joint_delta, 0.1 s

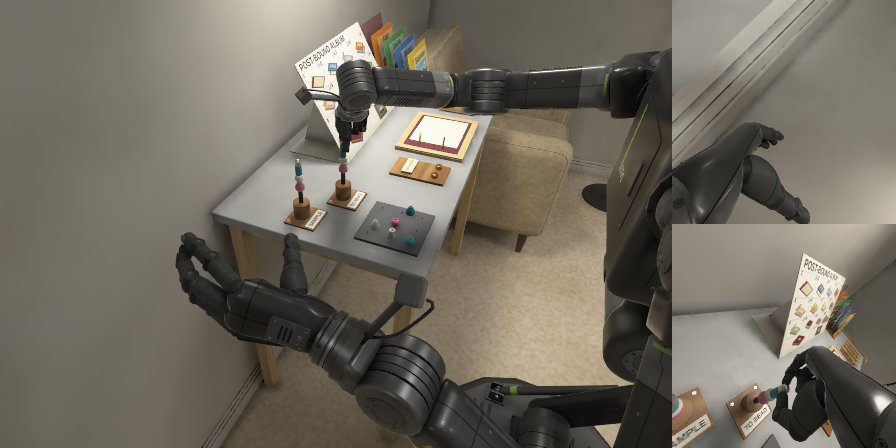R joints 72 17 -63 72 27 -111 97, 601 -178 145, 1 0 -100, 48 -88 0, 3, tips 18 33 106, 19 58 108, 7 45 63, -10 43 56, -22 41 51. L joints -3 35 24 125 45 -23 75, 475 362 336, 76 -65 5, -60 -73 -32, 96, tips 15 12 123, 21 -106 124, 4 -106 125, -13 -107 122, -28 -104 102. Torso joints 317. Base. Camera 221 640 662, 34 -69 -64, -90 -43 -2

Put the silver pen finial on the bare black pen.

R578436400340623457692497t501507496i501493496m500500500r500500500l500500500 L501501501500501499501500 T499 B500500500
